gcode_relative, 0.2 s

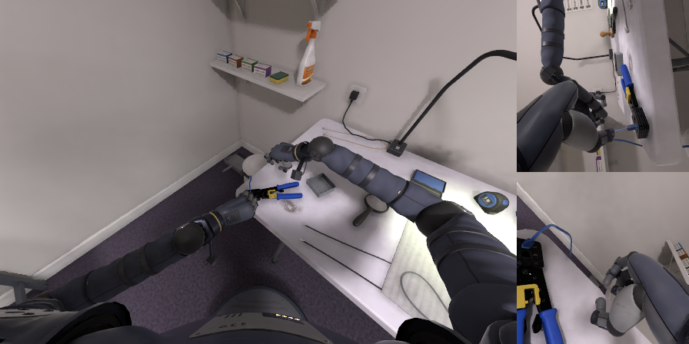R 588 -48 817, 23 8 -97, 49 85 19, 10, tips 17 29 107, 18 64 107, 6 43 74, -10 40 66, -21 39 60. L 435 53 818, 88 -10 -47, -1 97 -24, 8, tips 15 -30 124, 15 -63 125, 7 -43 74, -10 -40 66, -22 -39 60. Base. Head 2 50. Camera 127 3 1323, 65 3 -76, 4 -100 0

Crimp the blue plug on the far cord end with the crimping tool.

T1 G91 G1 X-12.3 Y-16.3 Z8.3 A3.8 B4.2 C-5.2 S9.6
T2 G91 G1 X0.0 Y0.0 Z0.0 A0.0 B0.0 C0.0 S8.5
